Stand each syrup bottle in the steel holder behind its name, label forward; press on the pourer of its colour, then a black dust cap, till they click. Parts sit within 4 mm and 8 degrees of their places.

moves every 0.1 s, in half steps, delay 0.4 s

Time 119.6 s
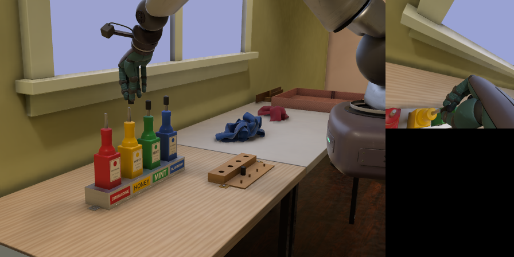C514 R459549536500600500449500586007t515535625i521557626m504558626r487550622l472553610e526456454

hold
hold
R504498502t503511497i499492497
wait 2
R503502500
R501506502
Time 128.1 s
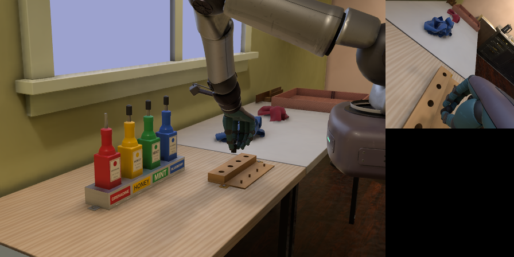C514 R530588562500600500550500587007t515534624i521555626m504557626r487550622l472552609e510485468

R389430437500454500500
R389430437500454500500
R389430437498452501500
R388430439498452501500
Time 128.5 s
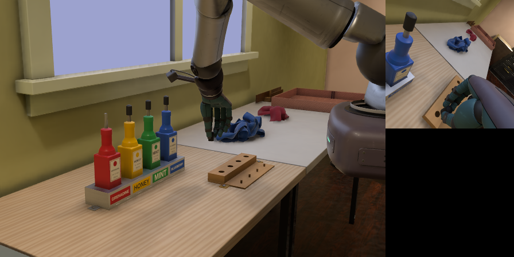C514 R510575551500600500523500597007t515534624i521555626m504556626r487549622l472552609e514472452

R388432439498452501500
R388434439500454500500
R388436439500454500500
R385440436500454500500
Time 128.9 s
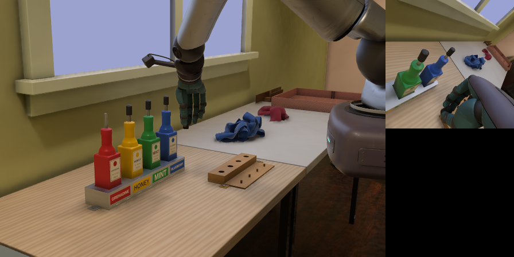C514 R494565542500600500500500600007t515534624i521555626m504556626r487549622l472552609e519465446

R382446435500452500500
R382454435498454501500
R388464439500456503500e501496507
R397476444500460503500
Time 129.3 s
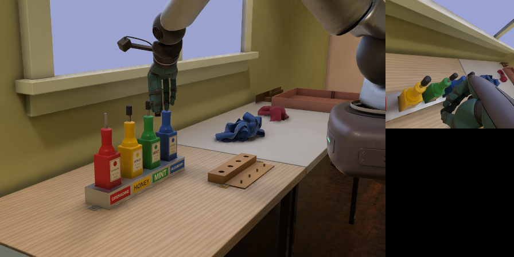C514 R475555532501600500474500597007t515534624i521555626m504556626r487549622l472552609e524459442

R422494457501470502500
R448508471500480500500
R474512486
R489508494498494501500
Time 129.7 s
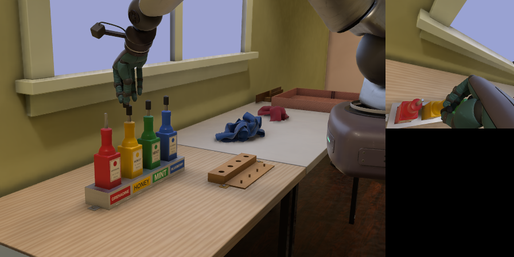C514 R454548520500600500448500585007t515534624i521555626m504556626r487549622l472552609e526456442

hold
hold
hold
R503500503
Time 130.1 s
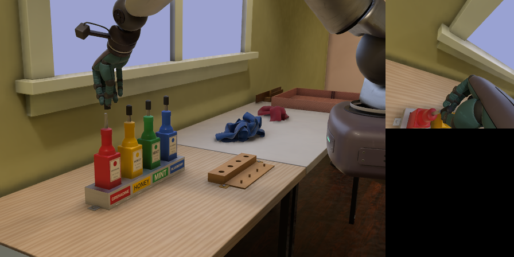C514 R447549517501600500441500581007t515534624i521555626m504556626r487549622l472552609e525457443

R503504503
R501508504
R500510503
R500512503
R501512502
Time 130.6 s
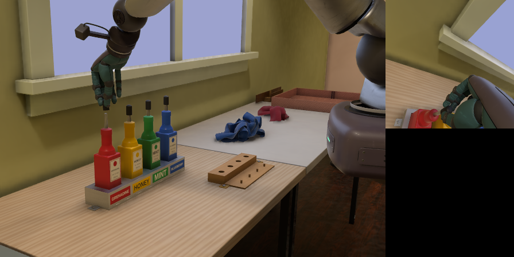C514 R447549517500600500440500580007t515534624i521555626m504556626r487549622l472552609e525457443

R501512502
R503512500
R503514500
R503514500
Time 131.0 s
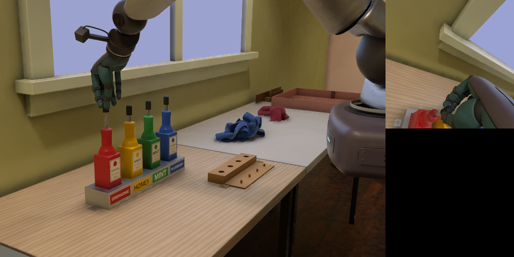C514 R447551517500600500440500580007t515534624i521555626m504556626r487549622l472552609e524458444

R503514500
R504512502
R506512500
R503508500
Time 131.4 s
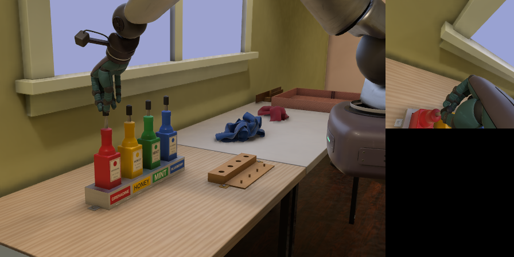C514 R446553517500600500440500580007t515534624i521555626m504556626r487549622l472552609e523459444

R503504500
hold
hold
R503510500t501518494i500489496m501493497
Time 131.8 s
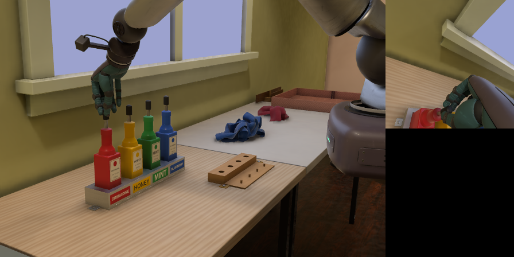C514 R447555517500600500440500580007t515534624i521555626m504556626r487549622l472552609e523460444

R503520500t502520493i500488495
R503528500t502521492i499487495m501492496r500499500l500499500
R503532500m500492497
R504532502
